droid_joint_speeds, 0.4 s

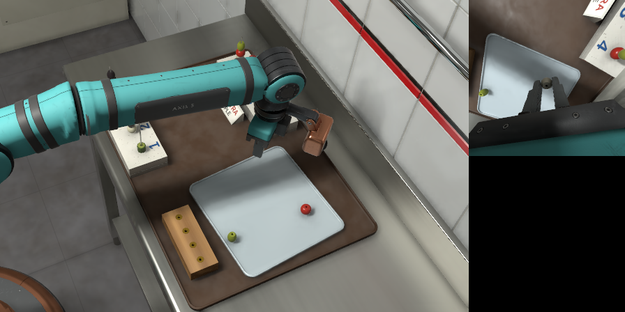R joints 23 15 79 3 89 42, 750 -274 95, -3 6 -100, 91 42 0, 21. Camera 109 -810 1132, 44 42 -79, 74 -67 5

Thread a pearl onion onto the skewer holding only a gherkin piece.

[-0.15, -0.34, 0.30, -0.01, 0.05, -0.11, 0.82]
